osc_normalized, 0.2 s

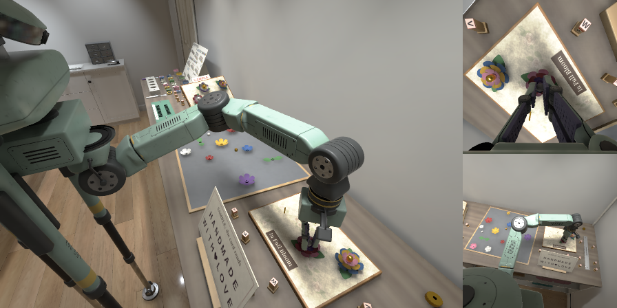R 674 -355 926, 0 0 -100, -79 61 0, 11. Base. Camera 397 -567 1406, 29 76 -58, 92 -38 -4

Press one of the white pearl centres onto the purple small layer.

[-0.003, -0.001, -0.051, 0.000, 0.000, 0.000, 1.00, 0.000, 0.000, 0.000]
